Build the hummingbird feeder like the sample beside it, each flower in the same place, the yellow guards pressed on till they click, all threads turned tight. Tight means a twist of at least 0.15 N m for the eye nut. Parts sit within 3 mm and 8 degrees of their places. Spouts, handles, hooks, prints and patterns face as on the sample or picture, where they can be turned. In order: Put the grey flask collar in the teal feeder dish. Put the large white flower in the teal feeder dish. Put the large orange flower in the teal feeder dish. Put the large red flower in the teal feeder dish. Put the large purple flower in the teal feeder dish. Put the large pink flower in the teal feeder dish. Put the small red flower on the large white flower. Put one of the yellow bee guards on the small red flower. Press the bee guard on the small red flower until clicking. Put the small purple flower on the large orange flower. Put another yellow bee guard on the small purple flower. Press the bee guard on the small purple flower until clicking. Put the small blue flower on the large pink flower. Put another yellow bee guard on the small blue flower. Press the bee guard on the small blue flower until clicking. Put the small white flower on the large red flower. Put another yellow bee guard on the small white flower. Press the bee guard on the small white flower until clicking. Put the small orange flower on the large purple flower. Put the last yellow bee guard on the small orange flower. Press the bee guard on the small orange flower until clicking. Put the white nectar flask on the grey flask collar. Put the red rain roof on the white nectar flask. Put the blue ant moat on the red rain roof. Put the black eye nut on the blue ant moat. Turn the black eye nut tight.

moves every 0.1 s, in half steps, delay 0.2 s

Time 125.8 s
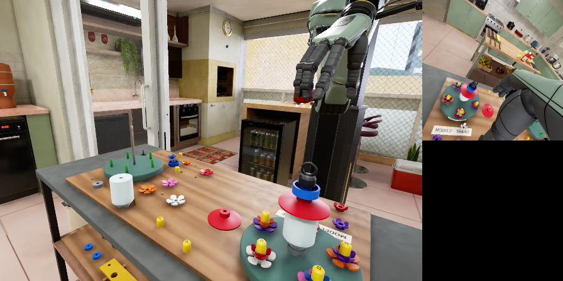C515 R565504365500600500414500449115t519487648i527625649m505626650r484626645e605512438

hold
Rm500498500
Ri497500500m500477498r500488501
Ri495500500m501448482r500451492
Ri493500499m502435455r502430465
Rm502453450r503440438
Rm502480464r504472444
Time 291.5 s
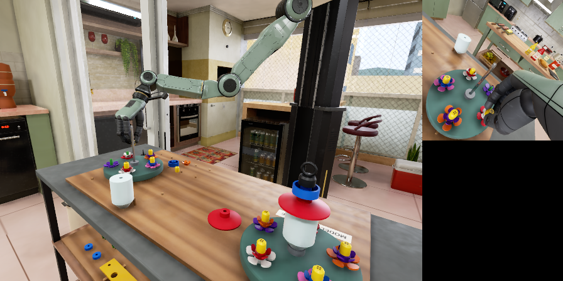C515 R418558453501600500452500412007t520543649i531570650m508569649r487551568e514500491

R493502496499498502500
R498500499
R500500500
hold
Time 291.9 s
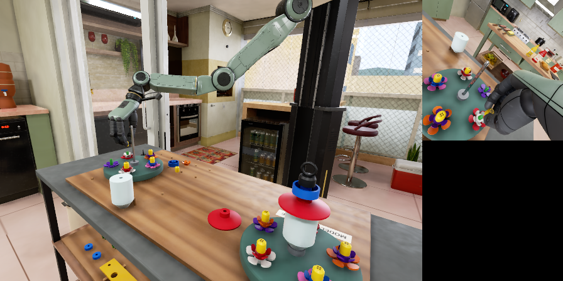C515 R415558452500600500454500411007t520543649i531570650m508569649r487551568e510496490

hold
R504512497500508500500
R506524496500512500500
R505524498500508500500
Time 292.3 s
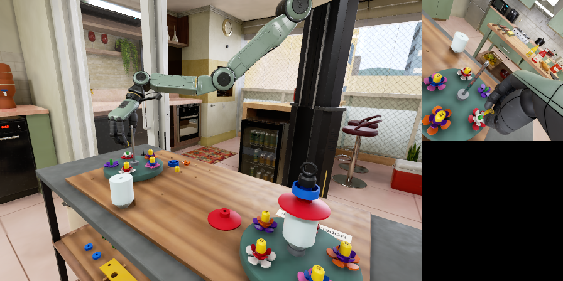C515 R415560451500600500451500413007t520543649i531570650m508569649r487551568e511497490

R501516498
R500516500
R500516500
R500512500
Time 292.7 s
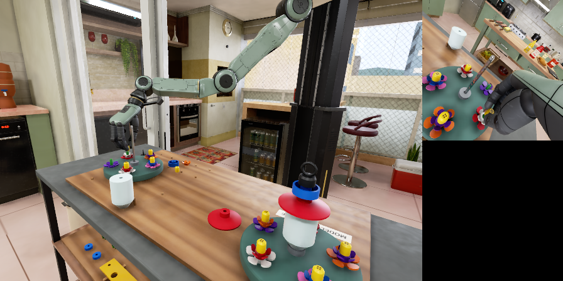C515 R416565451500600500448500414007t520543649i531570650m508569649r487551568e512498490

R500508500
hold
hold
hold
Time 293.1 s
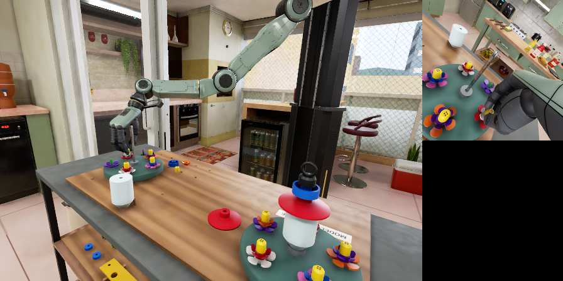C515 R416566451500600500448500414007t520543649i531570650m508569649r487551568e512498490

Rt501504499i499498499m500499499
Rt499500500i500499500m500499500
Rt500499500i500501500m500501500
Rt500499500
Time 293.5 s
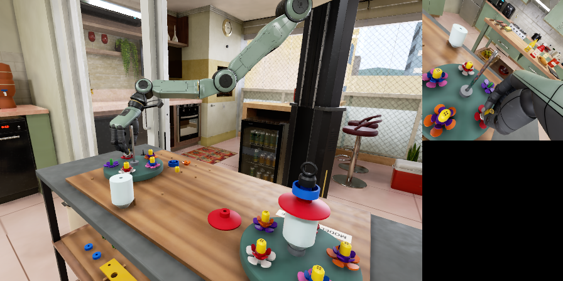C515 R416566451500600500448500414009t520542649i531570650m508569649r487551568e512498490

Ri500501500m500501500
Rt500499500i500502500m500502500
Rt501496500i500505500m500505500
Ri500504500m500505500
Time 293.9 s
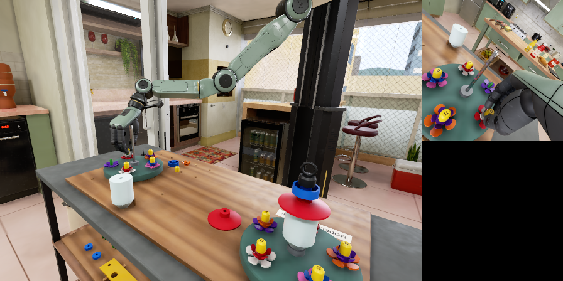C515 R416566451500600500448500414011t520541649i531572650m508570649r487551568e512498490

Rt500497500m500503500r500499503
Rr500498507
Rr500497508
R500496500r500498508
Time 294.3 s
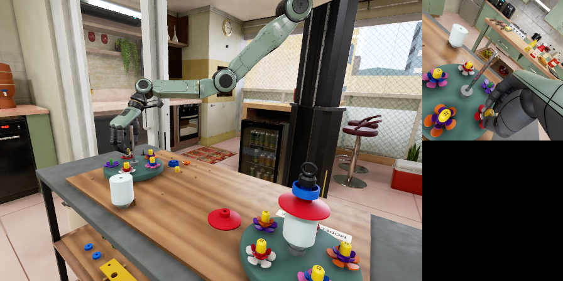C515 R416566451500600500448500414019t520538649i531575650m508575649r487550571e512498490

R500486500
R500474504r500500503
R500472513
R500482527r500500501
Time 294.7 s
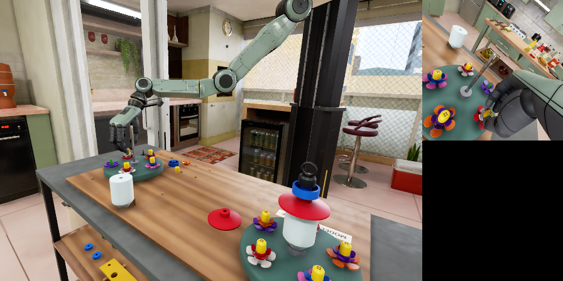C515 R416563452500600500448500414019t520538649i531575650m508575649r487548579e512499490

R499498529
R499512515
R498528504
R500544500
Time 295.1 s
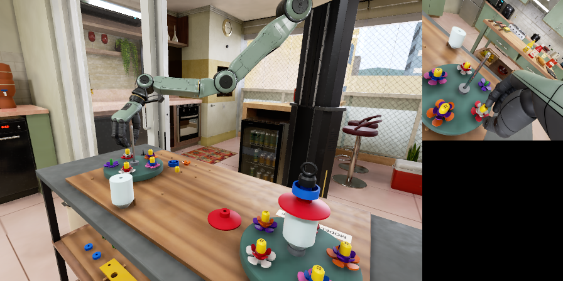C515 R416562456500600500448500414019t520537649i531575650m508575649r487548580e513499492

R504552502
R504554505i500505502
R504542506506500496500i500506503
R505522507i500508504
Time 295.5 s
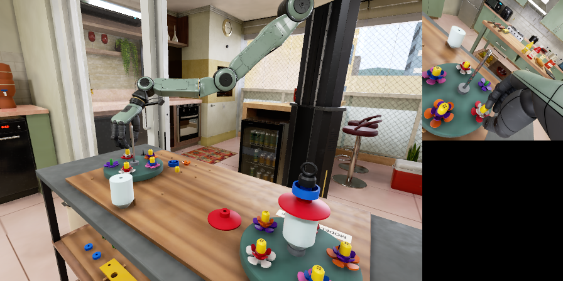C515 R415563455498600497448497414016t520537649i530570647m508575649r487548580e511497492

R505504507i500509504
R503490504i500508503
R500488491i500507502
R501496471i501501500
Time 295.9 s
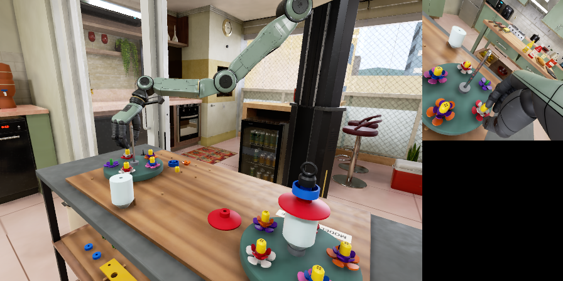C515 R416562456500600499448499414020t520537649i530577651m508575649r487548580e513499492

R503512468t499504500i500491499m500497501
R503528481t499505500i500489498m500496500
R500528496t500505500i500490499m500495500
R499514502t500505500i500492499m500495500
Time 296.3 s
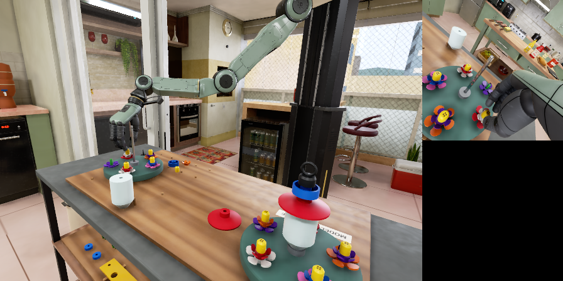C515 R416564451500600500448500414013t519540649i531572651m508573650r487548580e512498490

R499504502t500499500m499500500
Rt500503499i499498499m500499499
Rt500507497i499497498m500498498r500501497
R500498500t501512496i499495498m500495498r500500496
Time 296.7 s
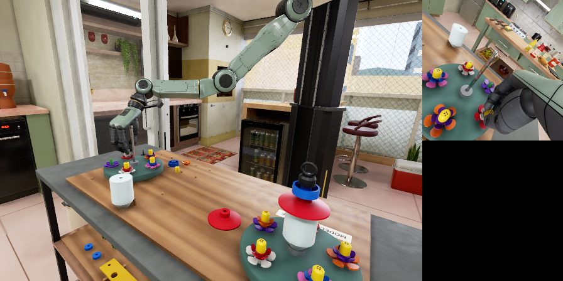C515 R416566451500600500448500414008t519542649i531568651m508570650r487548580e512498489

R500494500t501509497i499496498m500497499
Rt501507498r500500497
Rt501508498r500500497
Rt501509497i499495498m499496498r500500497
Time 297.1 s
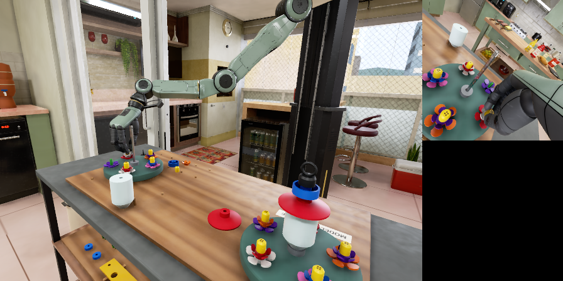C515 R416566451500600500448500414007t520543648i531568650m508570649r487549575e512498490

R500496500t501510497i499494498r500501497
R500498500t500505498i499497499m500498499r500500499
R500500500t500499500i500501500m501500500r500500502
Rm501501500
Rt500499500i500501500m500502500
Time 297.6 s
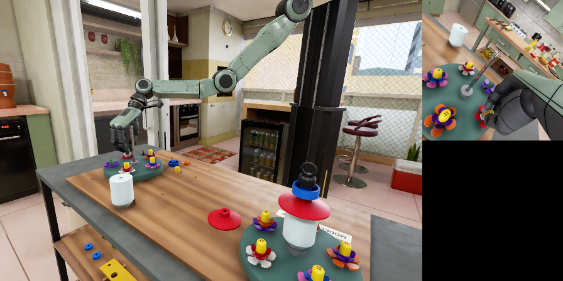C515 R416566451500600500448500414008t519542648i531569650m508570649r487549573e512498490

R500494500500504500500i500501500
R500484500500512500500t500499500i500502500m500502500
R502482501500522500500t500496500i500504500m500503500
R502488501500530500500i500505500m500503500r500500502
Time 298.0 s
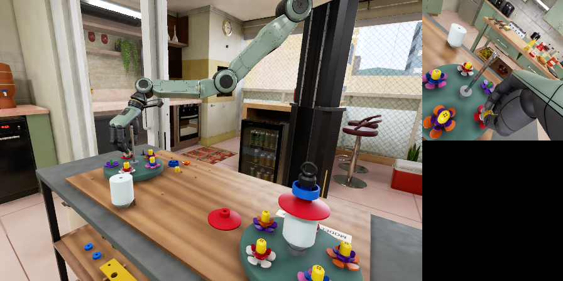C515 R416564451500600500443500418011t519541648i531570650m508572649r487549574e514500489

R500494500500534500500r500500503
R500494500500534500500r500500504
R500494500500536500500
R500494500500536500500r500500502
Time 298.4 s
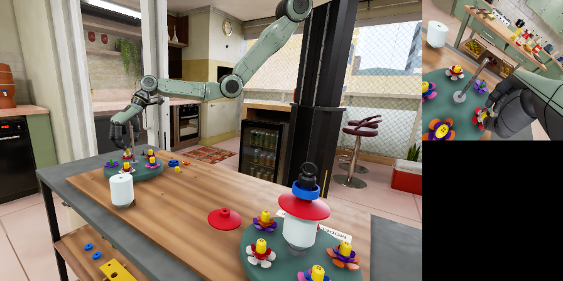C515 R416562451500600500424500435018t519537648i531575650m508575649r487549578e520505488

R500494500502534501500
R501494498502534501500r500500501
R501496498500536500500
R500494500500536500500
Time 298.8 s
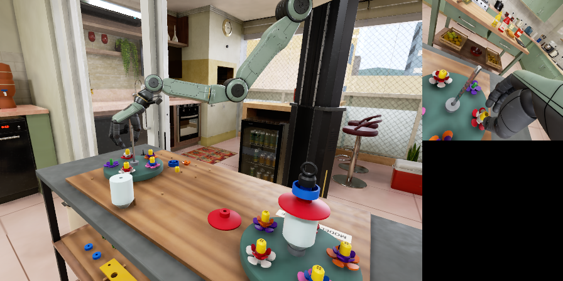C515 R416561451500600500410500455018t519537648i531575650m508575649r487549579e525508486

R500494500500534500500
R500494500502534501500
R499498497502534501500t500496500i500504500m500505500
R499504497500530500500t500492500i500508500m500508500
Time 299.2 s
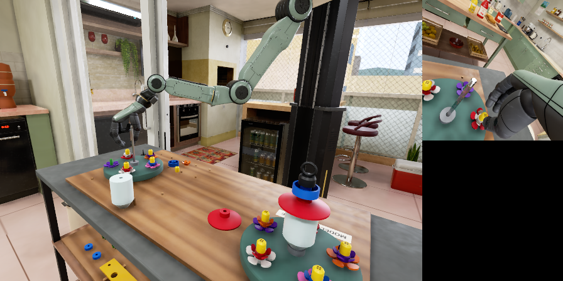C515 R416560451500600500401500485019t519537648i531575650m508575649r487549580e528510483

R499506497500520500500t500489500i500511500m500511500
R498504499
hold
R500500500500500500500
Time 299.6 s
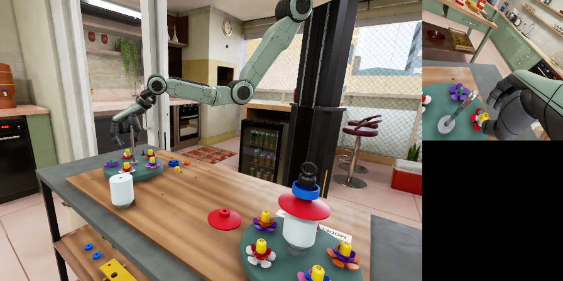C515 R416561451500600500400500497040t519527648i531586650m508586649r487549580e528509481

hold
hold
R500508500500492500500
R500516500500484500500
R501520503500482500500
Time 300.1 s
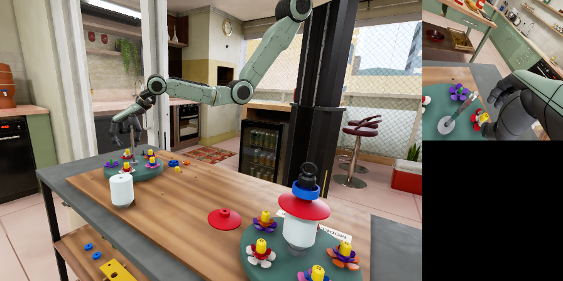C515 R416562451500600500400500493042t519526648i531586650m508586649r487549580e528509482

R501522503500482500500
R502526501
R501528498500496500500t500501500i500499500m500499500
R501520498t500505500i500496500m500496500
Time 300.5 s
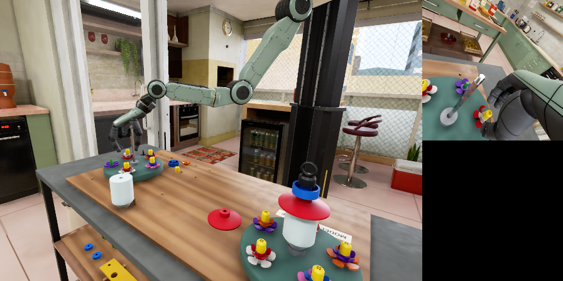C515 R416567451500600500401500483042t519526648i531586650m508586649r487549580e528510483

R498508499
Ri500496500m500496500
R500498500500502500500t500503500i500496500m500496500
R500498500500508500500t500503500i500496500m500496500
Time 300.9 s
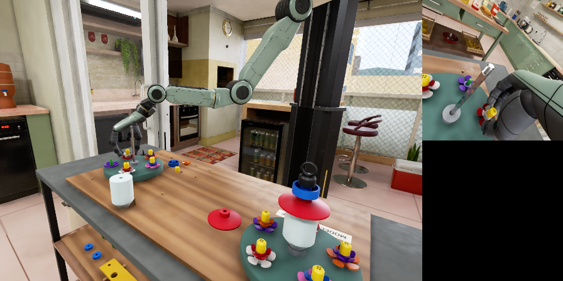C515 R416569451500600500402500482033t519530648i531583650m508583649r487549580e528509483

R500500500500516500500t500503500i500496500m500496500
R500500500500518500500t500499500i499500500m500501500
R501500498500518500500t500503500i499499500m500499500r500500499
Rt501508498i499498499m500498499r500500497
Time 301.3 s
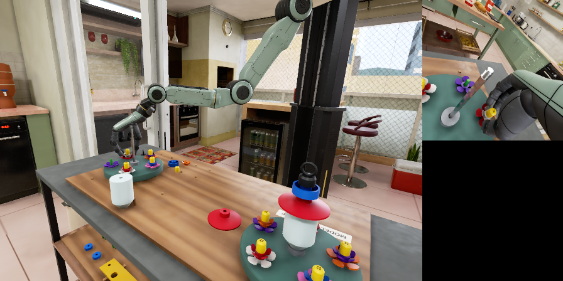C515 R416569451500600500400500492030t519531649i531579650m508580650r487549580e528509482

Rt501511498i500496499m500496499r500500496
Rt501509498
Ri500495499m500495499r500500497
Rt500504499i500497499m500497499r500500497
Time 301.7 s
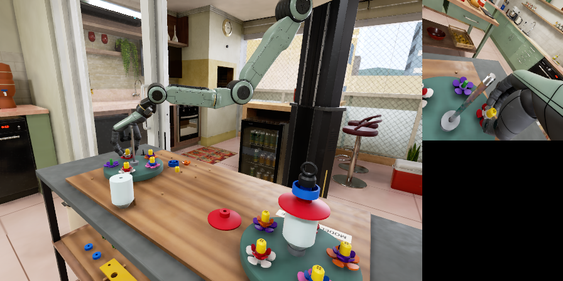C515 R416569451500600500400500497028t520533648i531580650m508580649r487549576e528509481

Rr500500497
Rt500505499r500501497
Rt500503500i500499500m500499500r500501499
Rt500501500i500499500m500499500r500500501
Rt501500500i500501500m500501500r500499502
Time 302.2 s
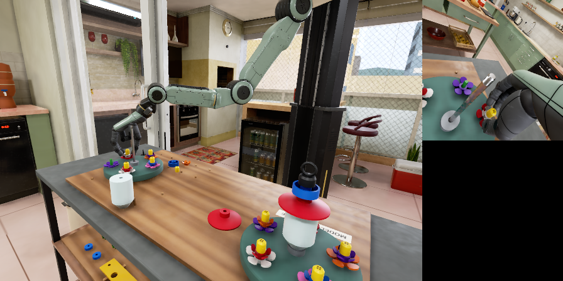C515 R416569451500600500400500497028t519532648i531579649m508579649r487549572e528509481

Rt500500499
R500500500500502500500t500499500i500501500m500501500
Rt500499500i500502500m500502500
R500500500t500497500i500503500m500504500
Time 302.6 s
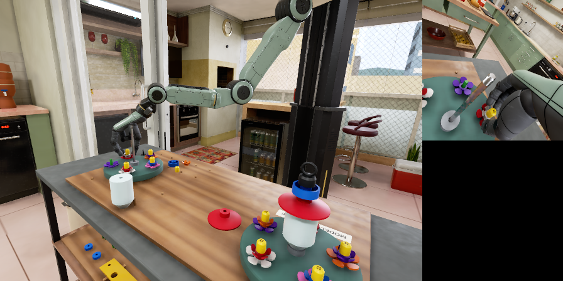C515 R416569451500600500400500497031t519531648i531580650m508580650r487549574e528509481

Rm500503500
Ri500502500m500502500r500500502
Rm500501500r500500504
Ri500501500r500500505
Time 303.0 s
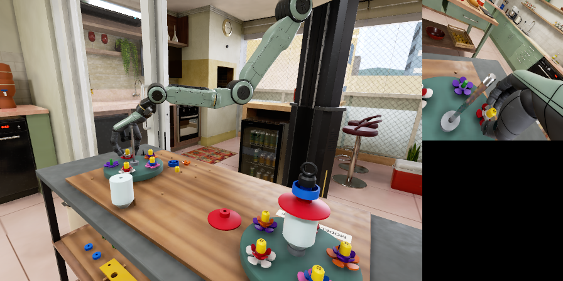C515 R416569451500600500400500497037t519528648i531583650m509584650r487548574e528509481

hold
R500490500r500500502
R502468501500498500500r500500501
R504452502500492500500
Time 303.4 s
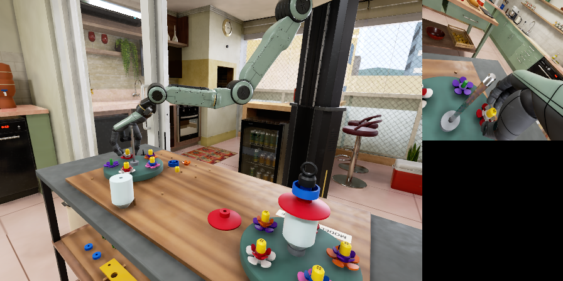C515 R416569451500600500400500497037t519528648i531584650m509584650r487548579e528509481

R507450504500480500500
R514458507500468500500
R528470512500464500500
R537484516500464500500
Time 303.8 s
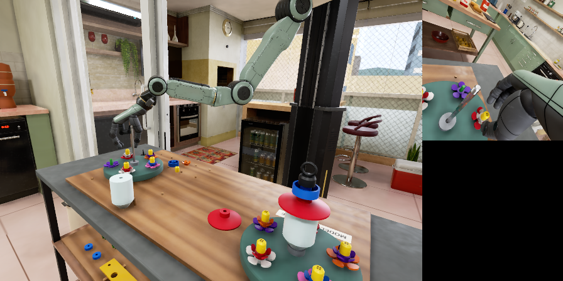C515 R417559451500600500401500486038t519528648i531584650m509585650r487548579e529511483

R542492519501466498500
R545500518499464497500
R543504517498464499500
R542508519499464497500
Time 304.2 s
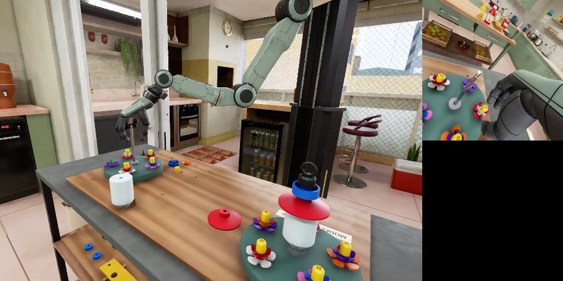C515 R426555455499600500410500457038t519528648i531584650m509585650r487548579e535514489

R543508517501464498500
R544508516501466498500
R546508512499466497500
R546508510499464497500
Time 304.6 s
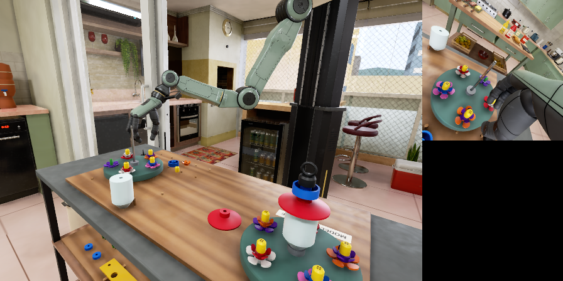C515 R435557458499600501423500436038t519528648i531584650m509585650r487548579e539517492

R546510508501464498500
R545510505501464498500
R547508501499464497500
R546508499499466497500
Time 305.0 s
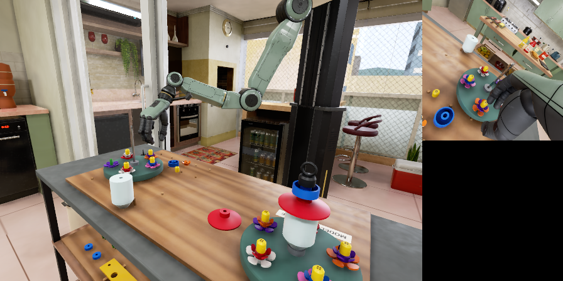C515 R445559461499600501443500418038t519528648i531584650m509585650r487548579e543518495

R547508497501466498500
R546508494501464498500
R545508491499464497500
R546508490499464497500
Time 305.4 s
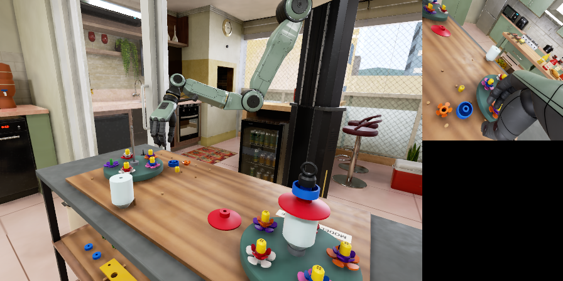C515 R455560460499600501468500405038t519528648i531584650m509585650r487548579e545519495

R544510489500464500500
R544510489500466500500
R543512490501466498500
R539518489501464498500
